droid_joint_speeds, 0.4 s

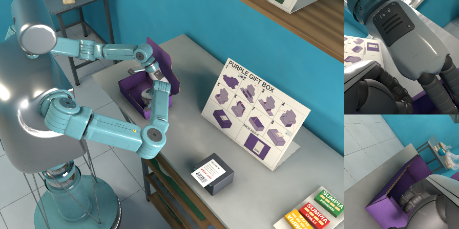R joints 65 35 -73 96 82 -57 -47, 471 -73 867, 17 -2 -99, -10 99 -3, 39, tips 14 25 124, 22 78 125, 4 78 125. L joints 61 6 -56 73 57 -67 -25, 536 -53 890, 8 4 -100, -28 96 1, 0, tips 15 -41 124, 21 -52 126, 4 -49 125. Torso joints 313. Base. Camera -55 -1107 2091, 35 57 -74, 85 -53 -1

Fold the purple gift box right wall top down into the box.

[0.00, 0.27, 0.06, 0.62, -0.12, -0.05, 0.43, 0.61, 0.000, -0.002, 0.002, -0.001, -0.014, -0.001, 0.000, -0.012, 0.001, 0.00, 0.00, 0.00, 0.00, 0.00, 0.00, 0.00, 1.00, 0.000, 0.000, 0.000, 0.000, 0.000, 0.000, 0.000, 0.000, 0.000, 0.000, 0.000, 0.000, 0.000]
